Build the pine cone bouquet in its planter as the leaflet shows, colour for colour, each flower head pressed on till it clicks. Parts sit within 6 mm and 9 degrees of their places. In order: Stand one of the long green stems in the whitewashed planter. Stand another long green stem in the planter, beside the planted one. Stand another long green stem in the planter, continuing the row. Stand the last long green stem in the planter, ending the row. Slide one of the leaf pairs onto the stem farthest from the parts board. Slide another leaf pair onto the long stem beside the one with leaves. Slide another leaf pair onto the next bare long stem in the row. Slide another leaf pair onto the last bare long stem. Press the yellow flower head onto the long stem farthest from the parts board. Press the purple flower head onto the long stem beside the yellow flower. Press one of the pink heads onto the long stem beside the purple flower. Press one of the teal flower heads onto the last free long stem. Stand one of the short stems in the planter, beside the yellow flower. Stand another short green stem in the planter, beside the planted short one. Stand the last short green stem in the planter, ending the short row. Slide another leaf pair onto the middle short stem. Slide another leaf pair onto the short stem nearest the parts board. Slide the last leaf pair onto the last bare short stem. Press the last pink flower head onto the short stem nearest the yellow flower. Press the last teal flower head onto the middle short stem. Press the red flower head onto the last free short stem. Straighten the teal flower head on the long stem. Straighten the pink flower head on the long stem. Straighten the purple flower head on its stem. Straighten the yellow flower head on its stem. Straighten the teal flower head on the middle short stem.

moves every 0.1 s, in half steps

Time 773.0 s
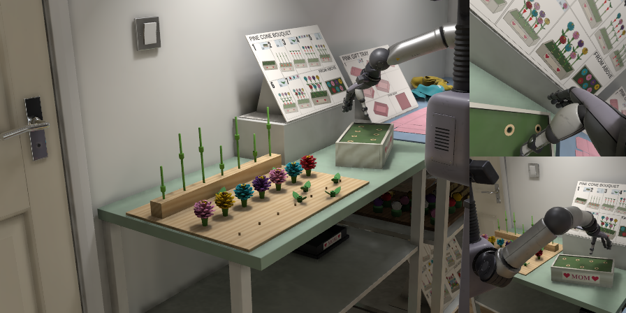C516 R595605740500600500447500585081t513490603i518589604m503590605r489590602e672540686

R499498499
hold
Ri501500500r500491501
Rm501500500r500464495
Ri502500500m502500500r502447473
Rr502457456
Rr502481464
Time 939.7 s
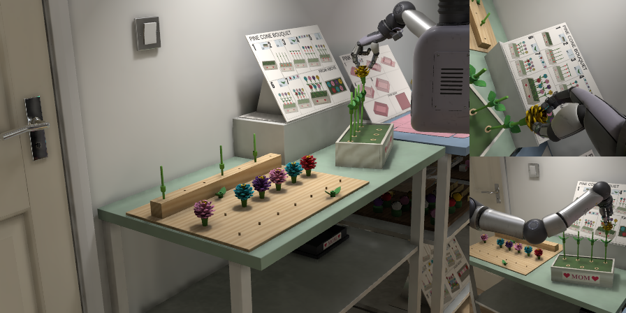C516 R603567745491598520407485533028t513520604i520560605m505561605r492534556e653555668

Ri500497500m500496501
Rm500495501
R506522503i500496500m500494501
R506516503m500493501
R507514501i500496500m500493501
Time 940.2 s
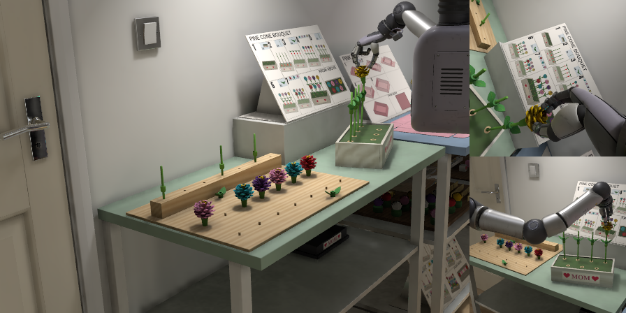C516 R603567745491598520407485533027t513520604i520559606m505561606r492534556e653556668

Ri500496499m500493501
R506516500m500493500
Rm500493500
hold
Ri500501500
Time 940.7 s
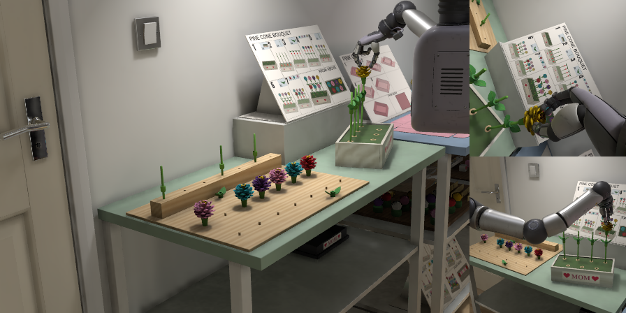C516 R604567745491598519407485533023t513520605i520556605m505556605r492534556e653555668

Ri500502500
Rm501499500
Rt500501500m501501501
Rm501502501
Rt500502500m500503502
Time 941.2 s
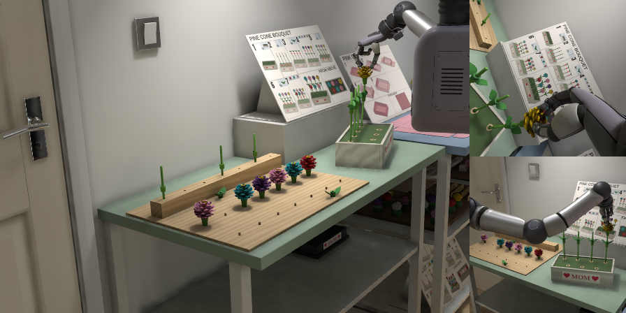C516 R604567745492598519407486533024t513519605i520558605m506554604r492534556e653555668

Rm500503502
Rm500503502
Rm500503502
hold
Rm500502501
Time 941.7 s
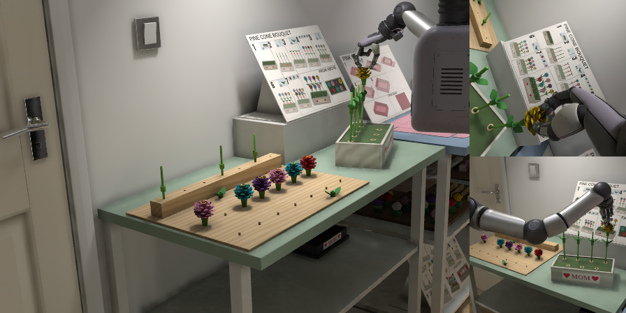C516 R604568745493598519407487533024t513521605i520558605m505558606r492534556e653555668

Rt500499500
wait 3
Rm501500500
hold
hold
R499504499
R497502500
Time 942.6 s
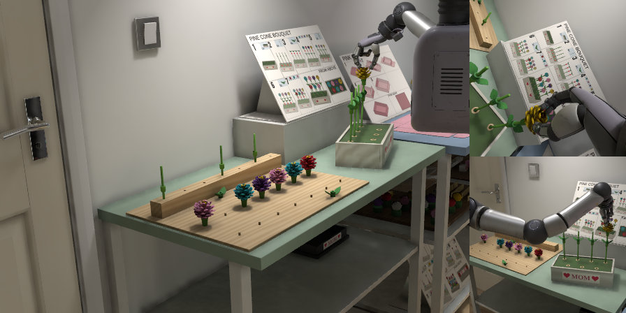C516 R604568745493598518407487533025t513520605i520558605m506559605r492534556e653555668

R492500500m500499500
R487500502m499499500
R485500502
R485500502
R489500501
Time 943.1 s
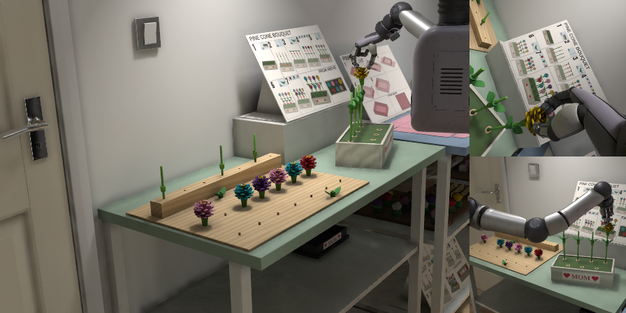C516 R602568746493598518406487533025t513520605i520558605m505558605r492534556e652554668

hold
hold
Rm500501501
hold
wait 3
R499496499t500492500i500509500m501509500
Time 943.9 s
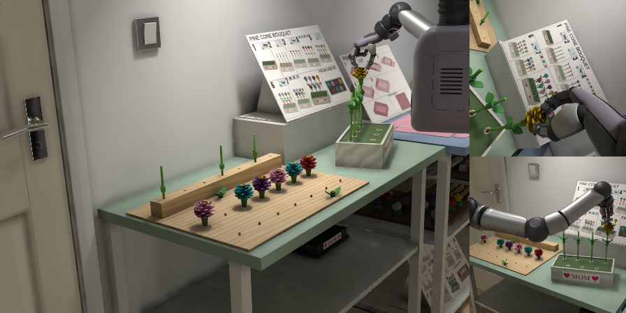C516 R601568746493598518406487533026t513520605i520558605m505559606r492534556e652554669

R499490499t500485500i500516500m501519499
R499480499m501520499
R499474499i500508500m500509499
R498478496m499500500
R498486496m499496500
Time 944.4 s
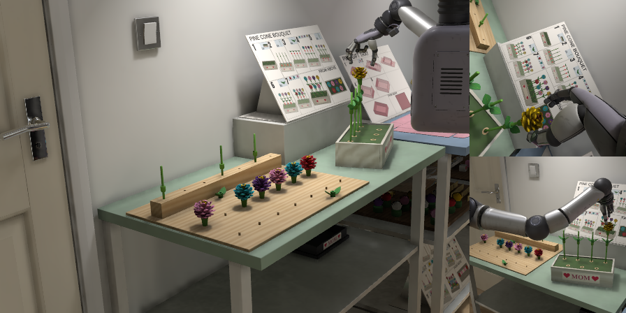C516 R601565746493598518406487533057t513506605i520573605m505576605r492534556e651552669

hold
hold
R499498499
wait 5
R492482491t500497500i500503500m500503500
R485466478
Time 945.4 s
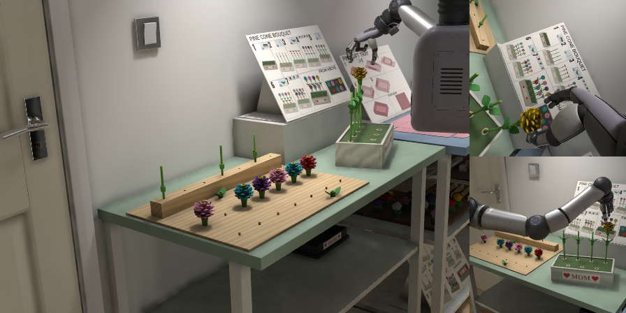C516 R601563746493598518407487533059t513504605i520575605m505575605r492534556e651552669

R463458451
R445462424499502499500
R428474403
R420486391499502499500
R417498388499502499500e509526490
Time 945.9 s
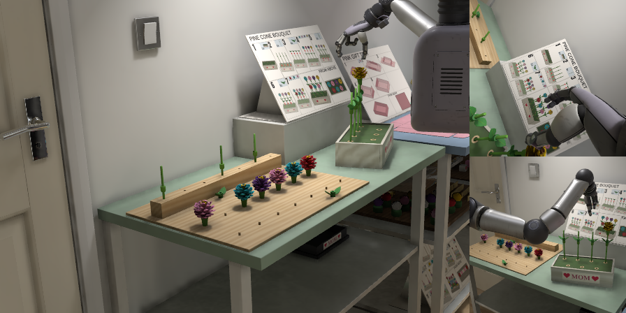C516 R589557729494598518407488534061t513503605i520576605m505577605r492534556e654555668

R416504387499502499500
R416510387499502499500
R416514387499504499500
R416520387497504497500
R417524388497504497500
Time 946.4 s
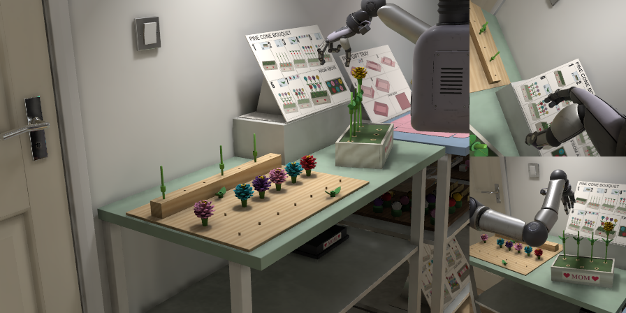C516 R572560706497598517408490537061t513503605i520576605m505577605r492534556e655557667

R417528388497504497500
R419530390497504497500
R419532390497504497500
R419536390496506499500
R419538393497506497500
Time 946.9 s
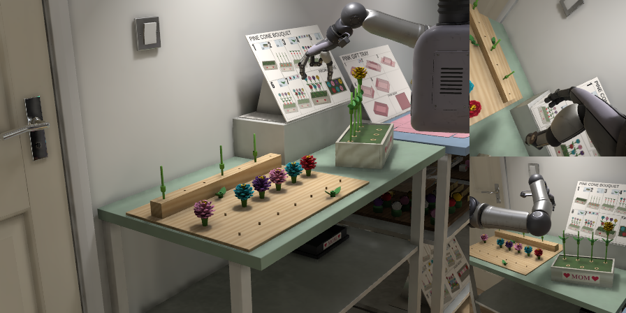C516 R555567683499599515409493541061t513502605i520576605m505577605r492534556e649549670

R419542393497506497500
R421544394497506497500
R422548392
R423550394496504499500
R422552395497504497500
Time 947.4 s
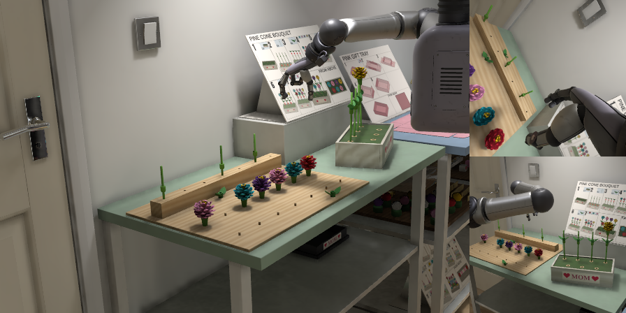C516 R539577661502599514410496544062t513502605i520576605m505577605r492534556e632533675

R423554397497506497500
R423558397
R425562398497504500500
R426566399497504500500
R428570403
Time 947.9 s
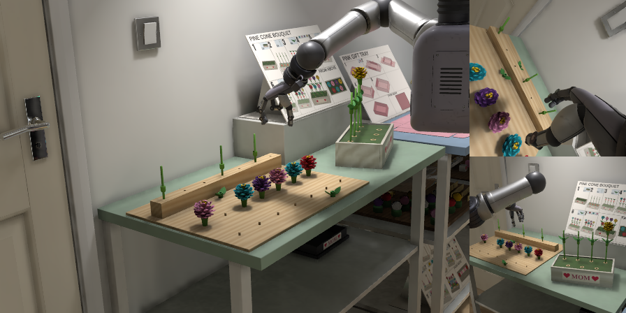C516 R524590640505599512412498547062t513502605i520576605m505577605r492534556e602521669

R430574405499502499500e368520446
R434578409
R440584417499502499500
R454584437
R471582461
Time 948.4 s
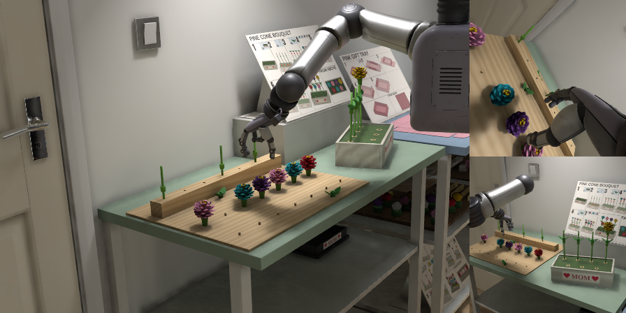C516 R512607624506599511413500549062t513502605i520576605m505577605r492534556e577527657

R489568485
R500552500
R504530504
hold
R503504500
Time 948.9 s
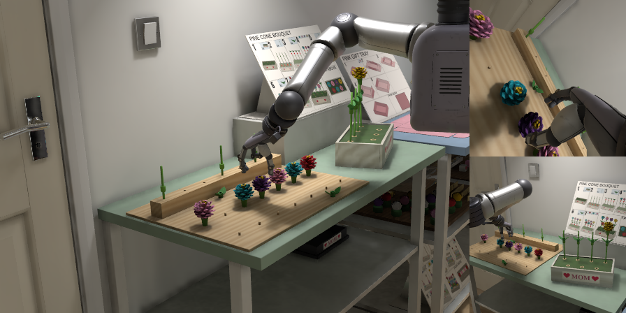C516 R511615623506599511413500549062t513502605i520576605m505577605r492534556e573532655

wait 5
R501498499
hold
hold
R507518504
R513536509
R516546512499502501500e506532511
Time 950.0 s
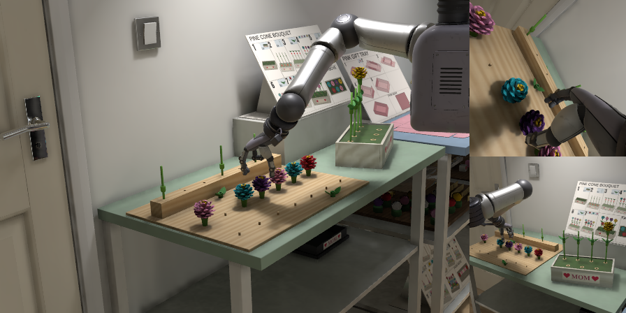C516 R512618624506599511413500549062t513502605i520576605m505577605r492534556e574533655

R512540511
R507526507
R503512503501500501500
hold
hold
